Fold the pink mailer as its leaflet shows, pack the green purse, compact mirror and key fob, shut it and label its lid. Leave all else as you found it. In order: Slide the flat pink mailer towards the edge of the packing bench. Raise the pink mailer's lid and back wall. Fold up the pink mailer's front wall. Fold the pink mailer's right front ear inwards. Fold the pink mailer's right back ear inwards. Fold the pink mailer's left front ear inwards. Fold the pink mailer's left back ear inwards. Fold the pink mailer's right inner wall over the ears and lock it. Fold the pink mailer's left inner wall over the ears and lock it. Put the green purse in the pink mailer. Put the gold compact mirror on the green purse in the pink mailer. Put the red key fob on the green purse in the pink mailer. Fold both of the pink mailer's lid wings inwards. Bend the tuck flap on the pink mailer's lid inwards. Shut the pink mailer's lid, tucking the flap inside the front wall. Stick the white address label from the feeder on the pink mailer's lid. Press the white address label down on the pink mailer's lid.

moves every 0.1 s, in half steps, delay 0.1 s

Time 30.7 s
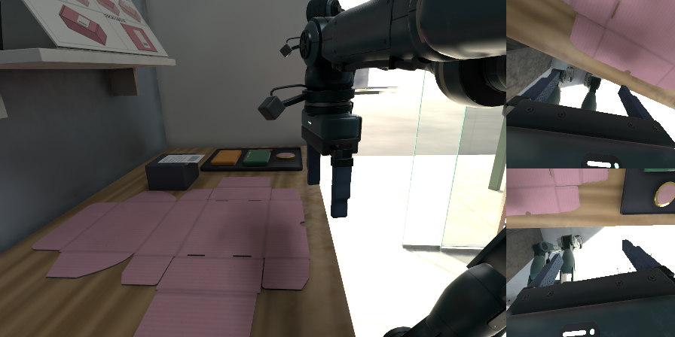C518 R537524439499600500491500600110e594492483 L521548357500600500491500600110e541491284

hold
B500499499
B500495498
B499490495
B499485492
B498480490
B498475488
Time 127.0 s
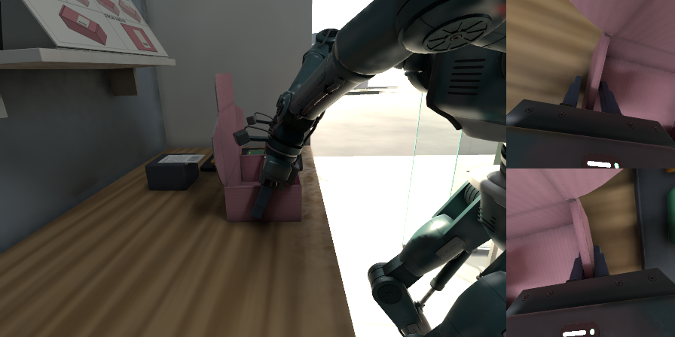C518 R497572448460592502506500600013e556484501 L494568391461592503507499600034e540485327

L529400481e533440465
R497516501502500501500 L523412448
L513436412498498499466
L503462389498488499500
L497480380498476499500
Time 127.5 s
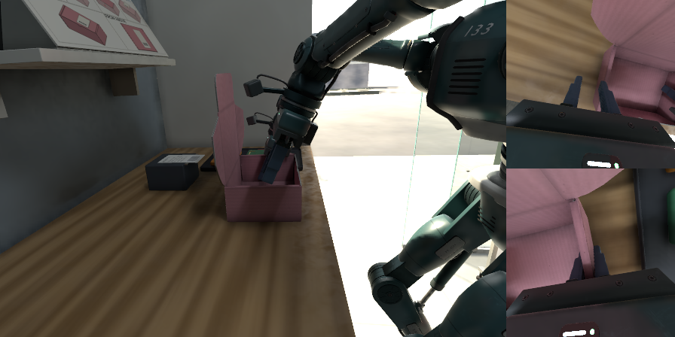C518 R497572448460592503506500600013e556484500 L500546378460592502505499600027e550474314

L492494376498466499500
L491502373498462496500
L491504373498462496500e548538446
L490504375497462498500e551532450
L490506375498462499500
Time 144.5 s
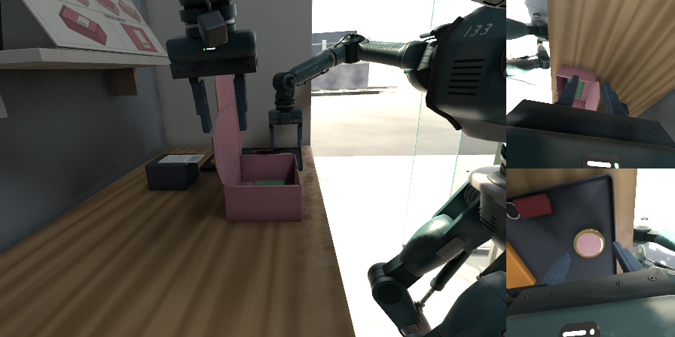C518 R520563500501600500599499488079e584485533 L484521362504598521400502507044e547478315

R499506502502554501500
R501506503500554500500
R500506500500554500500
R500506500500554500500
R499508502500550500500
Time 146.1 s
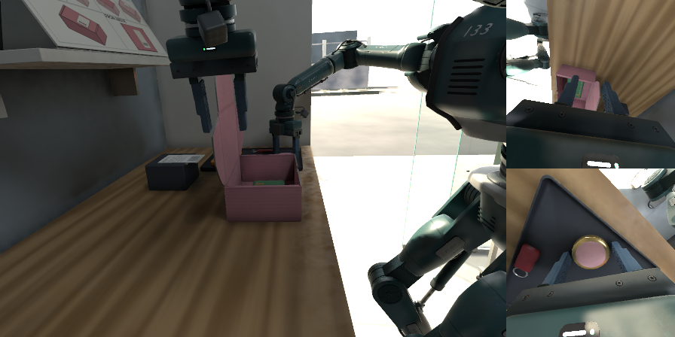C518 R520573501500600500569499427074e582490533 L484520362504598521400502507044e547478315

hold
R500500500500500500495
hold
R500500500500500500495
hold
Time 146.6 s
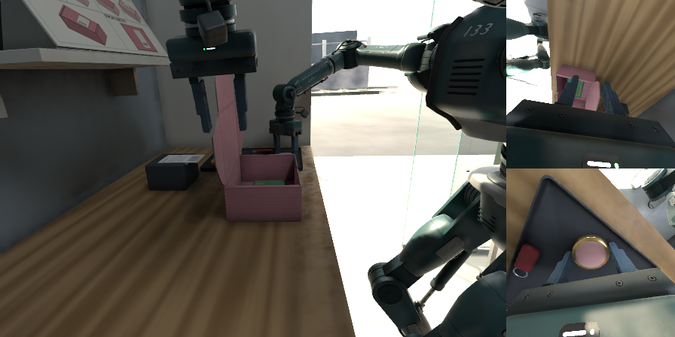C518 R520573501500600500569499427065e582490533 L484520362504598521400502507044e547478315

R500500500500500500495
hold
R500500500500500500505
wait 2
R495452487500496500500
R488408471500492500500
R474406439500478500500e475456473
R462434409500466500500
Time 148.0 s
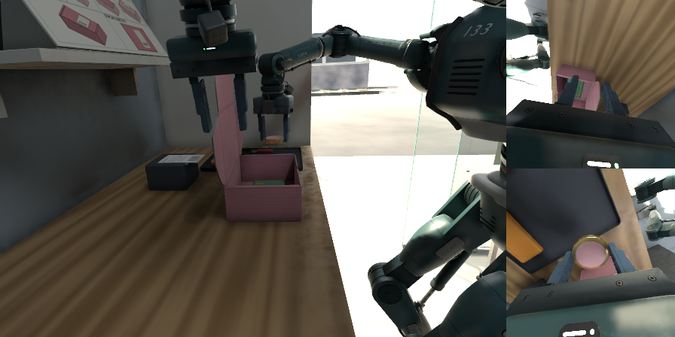C518 R508550468501600500593500462065e567480517 L484520362504598521400502507044e547478315

R483498375500460500500e448496412
R483500375500466500500e453502408
R484500373497474501500e459508407
R485502375499484502500
R485502375
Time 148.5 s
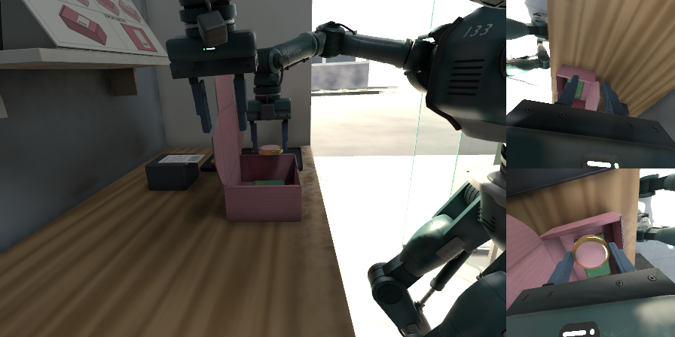C518 R504549434501600500600499492065e553480493 L484520362504598521400502507044e547478315

R485502375
R487502383
R491500427
R498500474
hold
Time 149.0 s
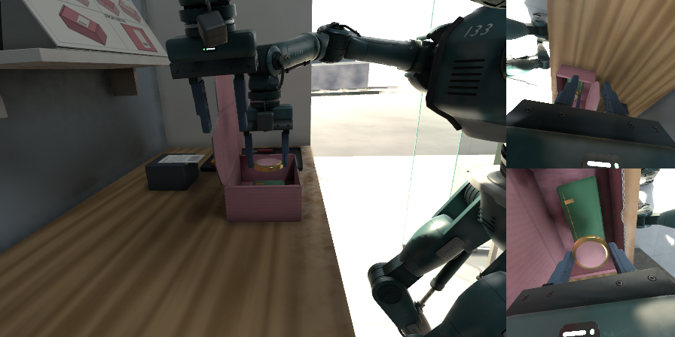C518 R502550408500600501600500493065e548485466 L484521362504598521400502507044e547478315

hold
hold
hold
R494516501
R493536500
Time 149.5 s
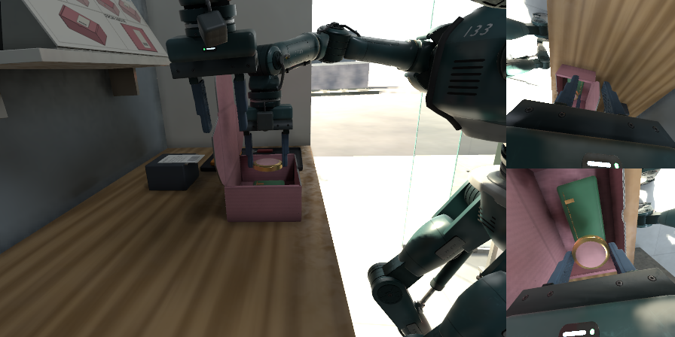C518 R502550408500600500600500493065e548485466 L484520362504598521400502507044e547478315

R496552499
R500556500
R502558501
R500554500
R500542500
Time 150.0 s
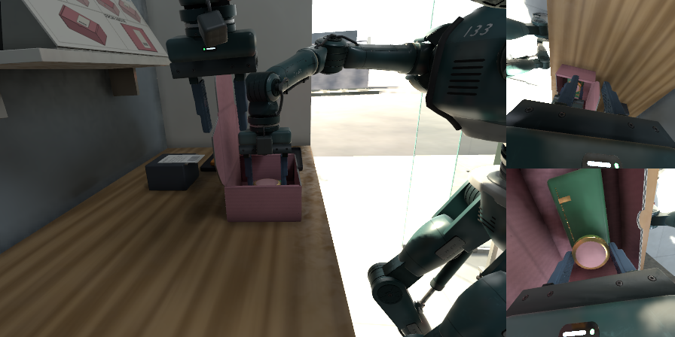C518 R501564408500600500600500493065e548492465 L484520362504598521400502507044e547478315

R500526500
hold
R500502500500500500514
R500500500
hold
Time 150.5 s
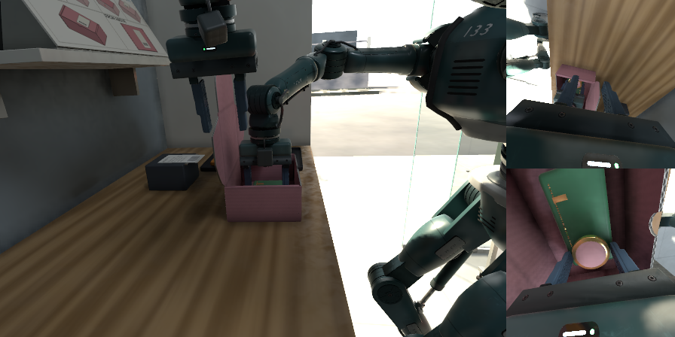C518 R501568408500600500600500493074e547495464 L484520362504598521400502507044e547478315

hold
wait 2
R501448503
R504402512
R509402547e510434557
R514438587498500499495e512446585
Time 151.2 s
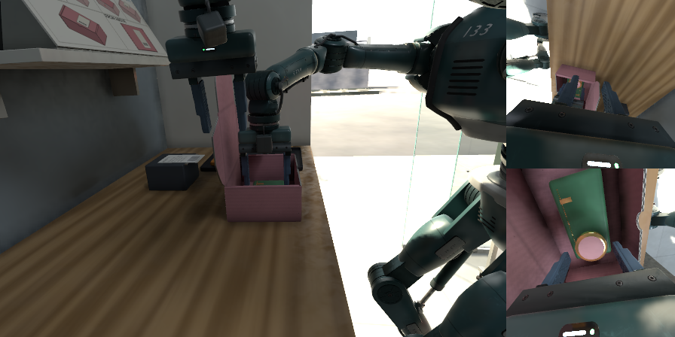C518 R501556410500600500600500493079e548486470 L484520362504598521400502507044e547478315

R515468614
R516488624501500498495
R517498625
R516500627501494498495
R516500627500470500500
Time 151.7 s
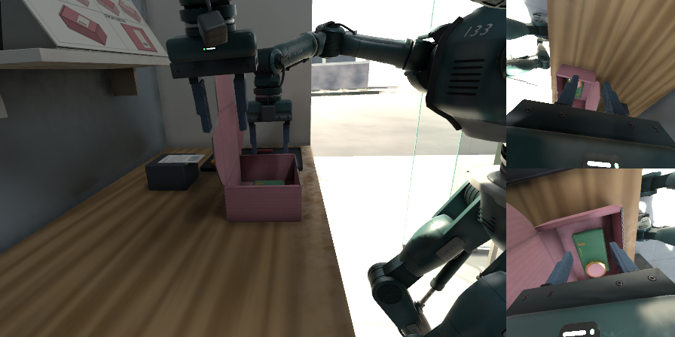C518 R505549437500600500600500493069e553481493 L484520362504598521400502507044e547478315

R516502624500446500495
R511506620501434498500
R505510621501432498495e546512567
R498518621499432497500
R493522621500432500495
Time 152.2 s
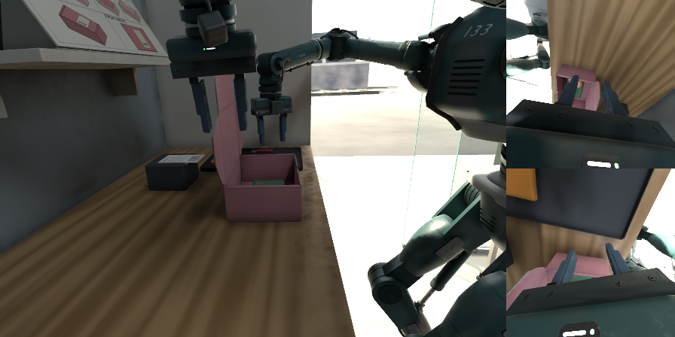C518 R507550470500600500593500537054e566483516 L484521362504598521400502507044e547478315

R492526620500432500500
R492526620500432500495
R492526620500432500500
R492528620500432500495
R490526619500432500500e513516513
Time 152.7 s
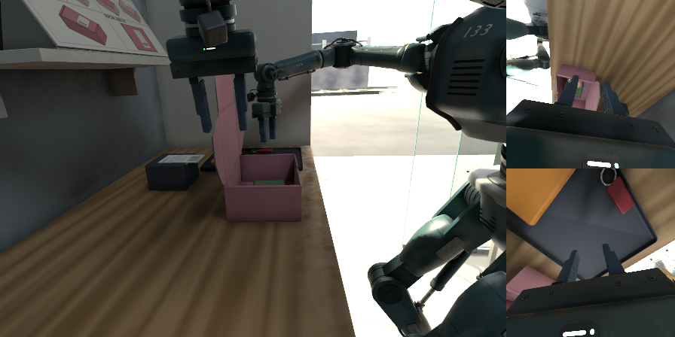C518 R505557502500600499554500584044e575490527 L484520362504598521400502507044e547478315

R491524610500436500500
R496516570502458501500
R499506526
hold
hold
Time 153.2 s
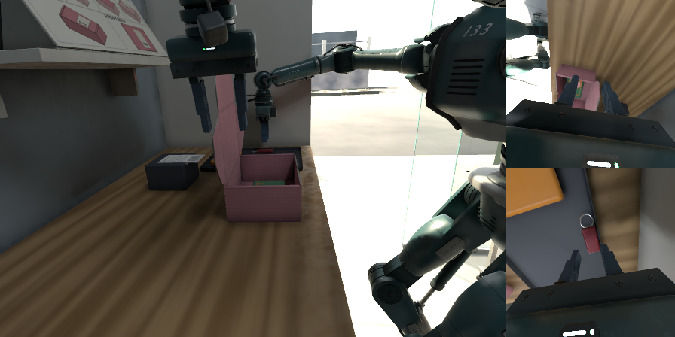C518 R503562524500600500514500599039e577494530 L484520362504598521400502507044e547478315

hold
hold
R496512488500500500507
R494524477
R493532471
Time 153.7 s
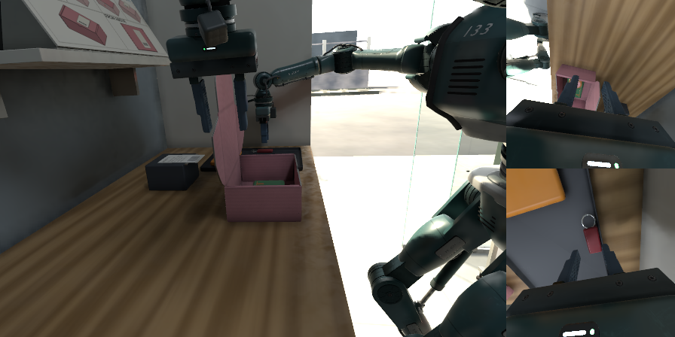C518 R503563522500600500514500599045e577494530 L484520362504598521400502507044e547478315

R492530476
R496526485
R499522494
R500520500
R500518500
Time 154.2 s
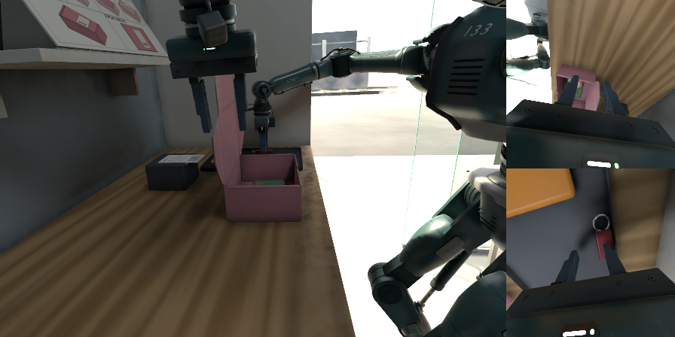C518 R502570517500600500514500599046e574497528 L484520362504598521400502507044e547478315

R500512493
R498508484
R497508479
R497508476
R497508476
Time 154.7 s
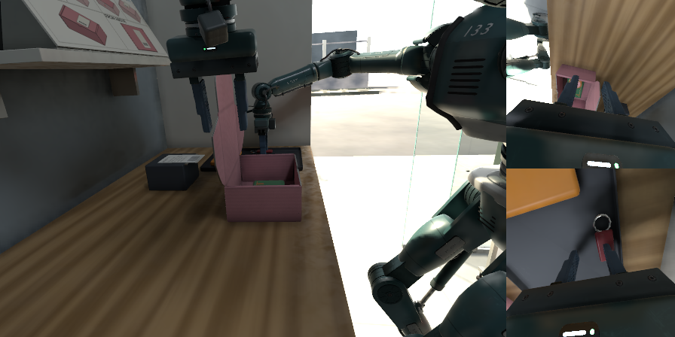C518 R501571515500600501515499599046e573497527 L484520362504598521400502507044e547478315

R498506477
R498494484
R501480498497500498496
R505470528
R509472552
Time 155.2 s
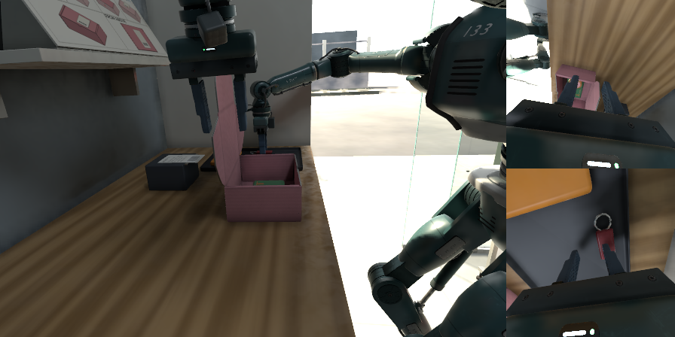C518 R501569512501600500514500599042e572497526 L484521362504598521400502507044e547478315

R505484542
hold
hold
hold
R500500500
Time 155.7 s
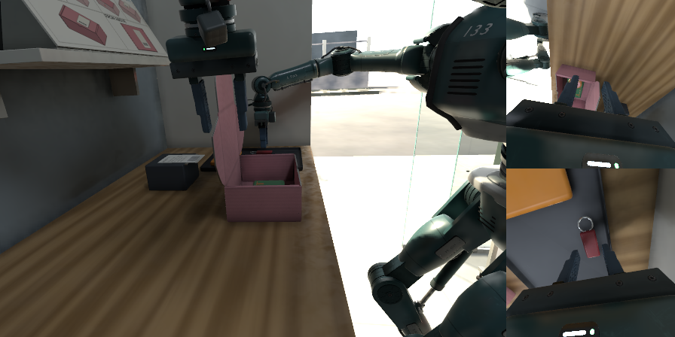C518 R502566519501600500514500599042e575496528 L484520362504598521400502507044e547478315

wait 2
R500516500
R499532502502502501500
R501538503
R502530501500502500500
R500516500
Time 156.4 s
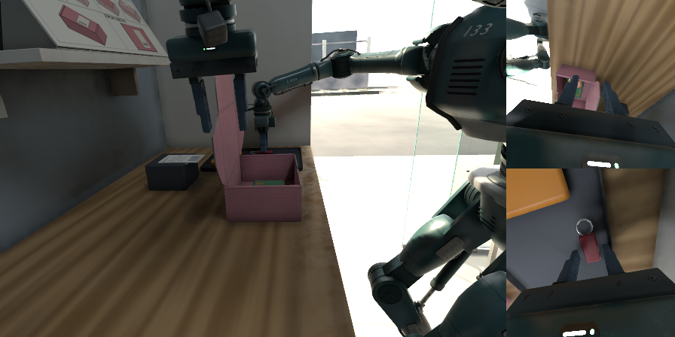C518 R502571519500600500515500599042e574498528 L484520362504598521400502507044e547478315

R500506500
hold
hold
R500500500500500500495
hold
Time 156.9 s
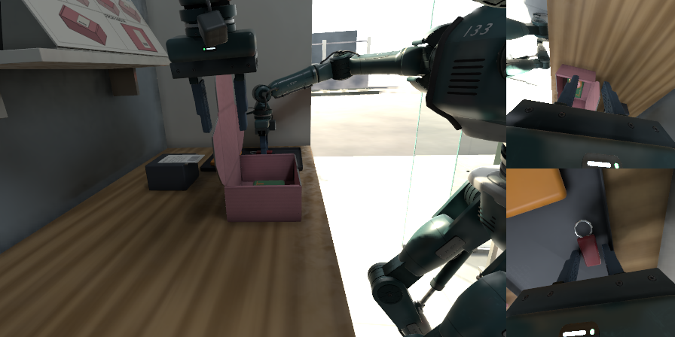C518 R502573519500600500516500599042e574499528 L484520362504598521400502507044e547478315

R500500500500500500495
hold
R500500500500500500495
hold
R500500500500500500495
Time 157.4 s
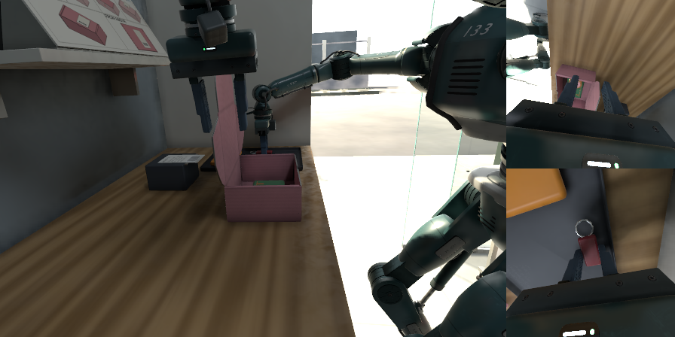C518 R502573519501600500516500599029e574499528 L484520362504598521400502507044e547478315

hold
R500500500500500500495
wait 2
R501456488e508472503
R503414471
R506414437500498500500
R510444406498496499500
R511464390500494500500
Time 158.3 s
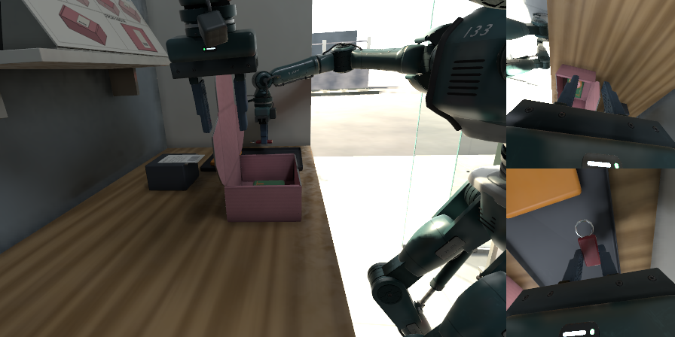C518 R503560513500600500515500599029e575492528 L484520362504598521400502507044e547478315

R511470387500494500500
R512472385e473478472
R512472385498496499500e467474463
R508476385498494499500
R505482385
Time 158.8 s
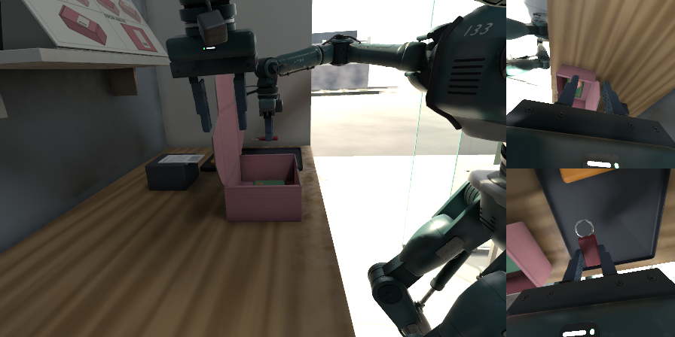C518 R506552483500600500511500599029e570486522 L484520362504598521400502507044e547478315

R497488382500496500500
R493494382
R487500383
R484502383e456498418
R483504382e459498407
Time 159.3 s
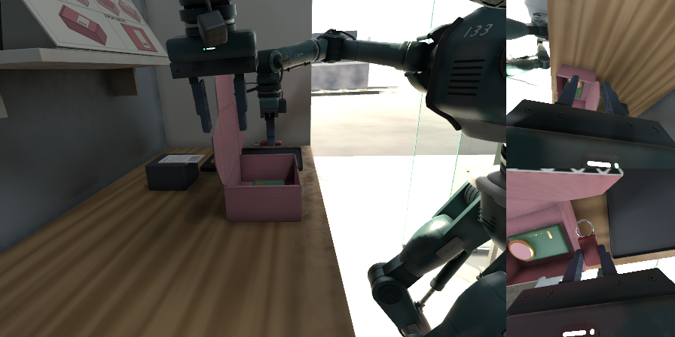C518 R505549449501600501508499600029e555484500 L484520362504598521400502507044e547478315

R484502391
R491502431
R497500476
R500500500
hold
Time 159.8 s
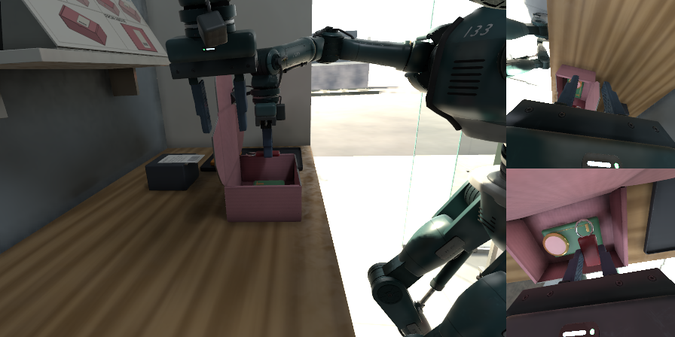C518 R503550431501600500508500600029e551485488 L484520362504598521400502507044e547478315

R500502500
R499516502500498500500
R498532503
R499546502
R500554500
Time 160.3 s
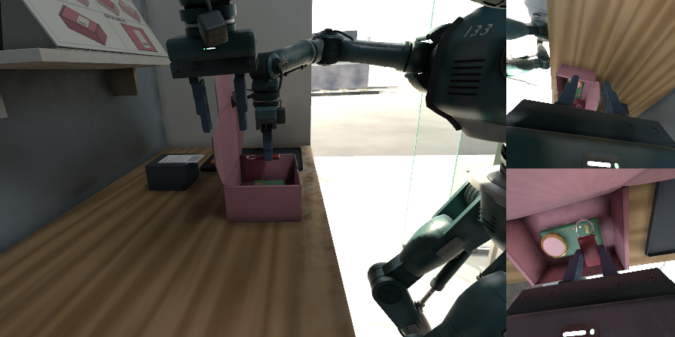C518 R503553431500600500507500600029e551487488 L484520362504598521400502507044e547478315

R500558500
R502556501
R502542501
R500526500
R500512500
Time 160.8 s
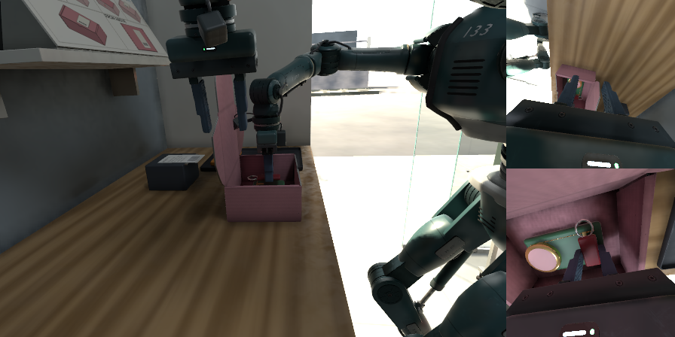C518 R503567431501600500507500600029e550494487 L484520362504598521400502507044e547478315

R500504500500500500512
hold
hold
hold
hold
hold
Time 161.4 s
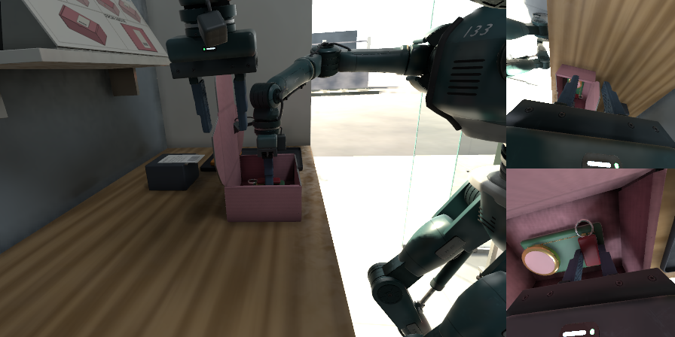C518 R503568431501600500507500600033e549495487 L484520362504598521400502507044e547478315

hold
hold
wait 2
R502448501500500500503
R505398503500502500500
R508388517498514499500
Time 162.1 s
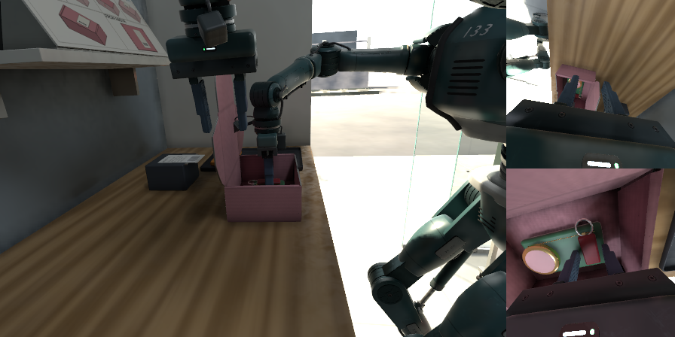C518 R503565431501600500507500600044e550493488 L484521362504598521400502507044e547478315

R510414531497530498500e518450531 L499500502
R506438538495546497500 L495500511
R505456539494560494500 L494498520499500502500
R504466541493566493500 L493496524
R505468542493568493500 L492496526
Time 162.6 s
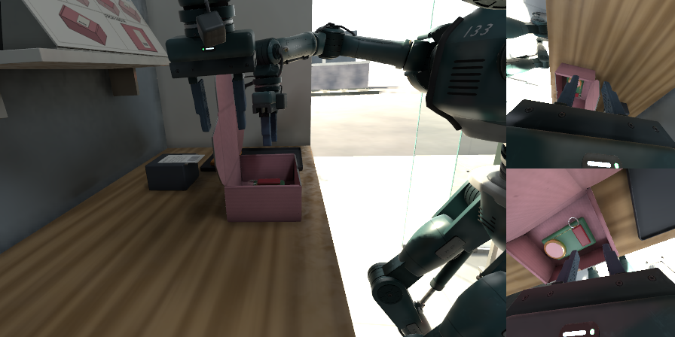C518 R505543439502600496538503592044e554481496 L483520364503598521400502507044e547478317

R505468542494568494500 L492496526
R504468541494568494500 L492496526
R504468541492568494500e527476535 L492496526
R502466540493568496500e530476535 L492498526
R502462537494568494500 L492498526501498503500
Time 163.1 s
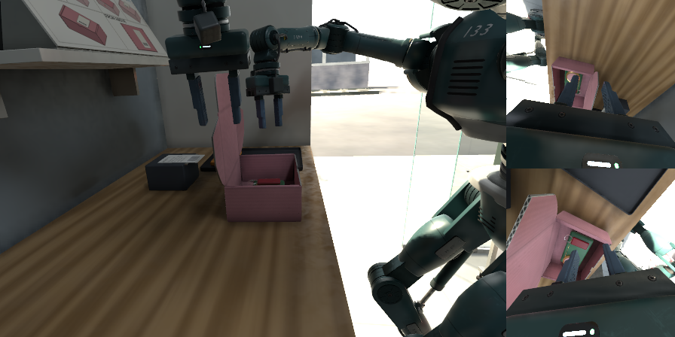C518 R506534450503599488585504552044e561477507 L481519371503598520400502507044e544477323

R500460532493568493500 L492496526
R497454527492568494500 L493496524
R492452519493564496500 L492496526
R470448509496554495500 L490496525
R447450500498540496500 L492498526e494488527
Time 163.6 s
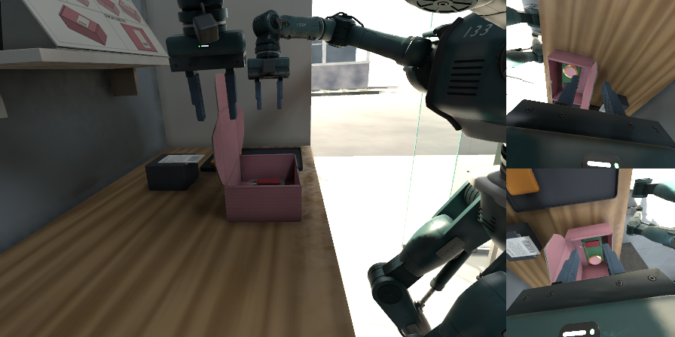C518 R505523457498598481600501493044e567472513 L479518378502598520400501506044e542477328

R423468496498520499500 L493498522e494492523
R410490497 L494496520
R421504500500500500500 L494498516
R457506500 L496500509
R488502499
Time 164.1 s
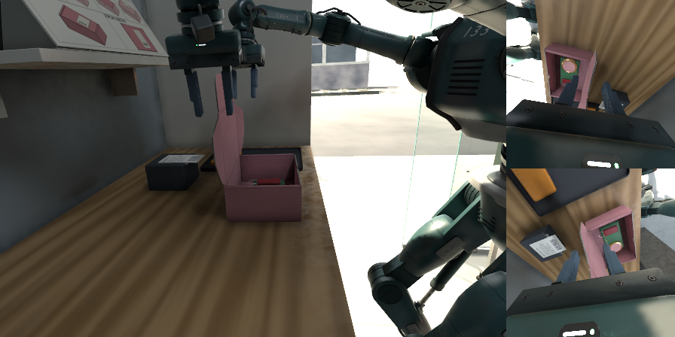C518 R486516457496598479597498475044e557473496 L477518384502598520400501506044e540476334

R500500500
hold
R499512497 L499512502
R498534492500502500500 L499534504
R499554487501504498500 L502554508498498499500
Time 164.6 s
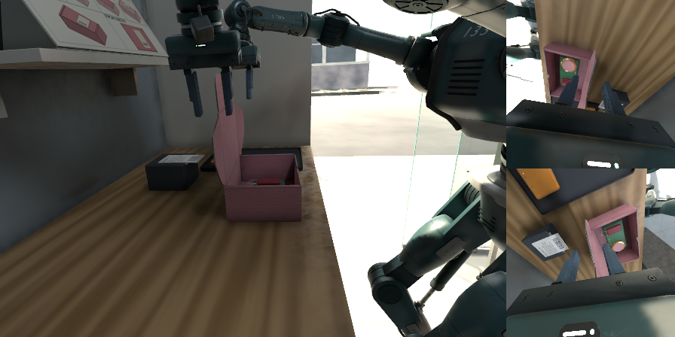C518 R485517457496598480597499475044e557473496 L477518384502598521400500506044e540476334

R497562486501504498500 L501560510
R498550489500504500500e494514501 L501550510501498498500
R499526494 L499524504
L500506500
hold
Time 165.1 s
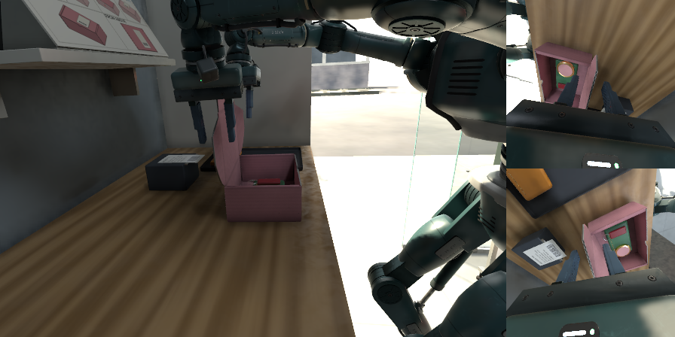C518 R485529454496598480596499472044e556477497 L477530386502598520400502505044e538481333

R500500500498500499460 L500500500500500500460
R500500500500500500460 L500500500500500500460
R500500500500500500461 L500500500500500500460
R500498500 L500500500500500500466
hold
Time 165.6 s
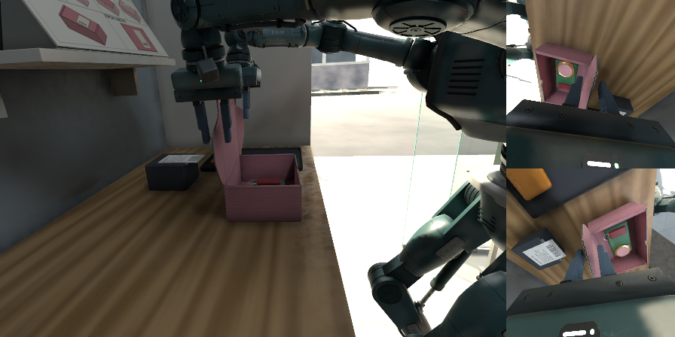C518 R485529454496598480596498472021e556478497 L477530386502598520400501505025e539481333

hold
hold
hold
hold
hold
R505500496501522498500 L506500502500478500500
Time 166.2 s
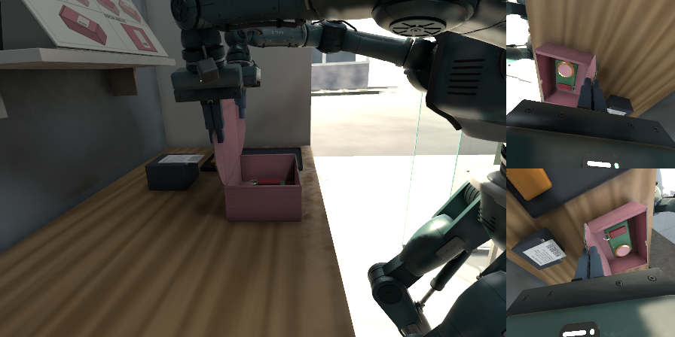C518 R485529454496598480596498472002e556478497 L477530386502598520400501505002e538481333

R511500495501544498500 L511500502499456502500
R513500492501554498500 L514500504499446502500
R513500492501554498500 L514500504500446500500
R512500489500554500500 L513500506498446499500
R512500489502554501500 L513500506500444500500e509480489
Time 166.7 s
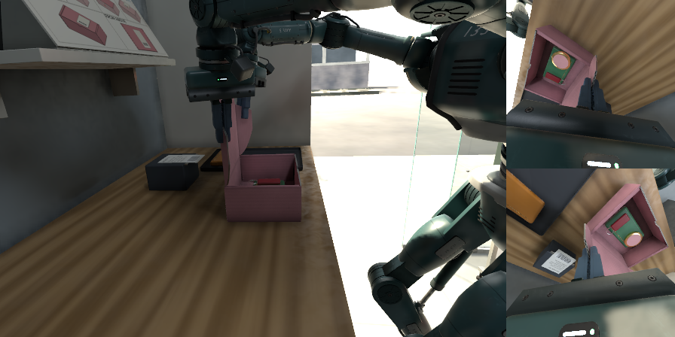C518 R487529453488598483577499437002e558474500 L480530387494598519406501466002e541479328

R511500488501554503500e512468496 L514500507499444502500e512476493
R512500486501554503500 L514502507499446502500e511478495
R512502486499554504500 L513502509501446503500
R510502485499554504500 L513502509499446504500
R507502486499554504500 L513502509499446504500
